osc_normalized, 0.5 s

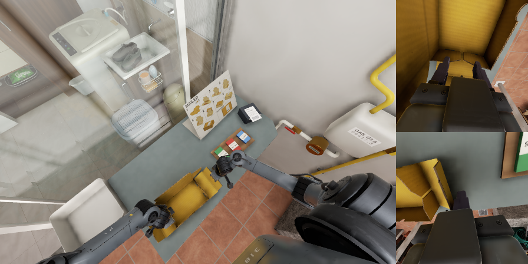R 285 -231 942, 0 14 -99, 2 -99 -14, 0. L 285 101 961, 0 0 -100, -100 -2 0, 57. Base. Camera 210 -38 1894, 36 -27 -89, -61 -79 0

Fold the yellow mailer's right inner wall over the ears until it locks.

[0.003, 0.308, 0.150, 0.125, 0.004, 0.003, -0.01, 0.000, 0.000, 0.000, 0.000, 0.000, 0.000, -0.21, 0.000, 0.000, 0.000]
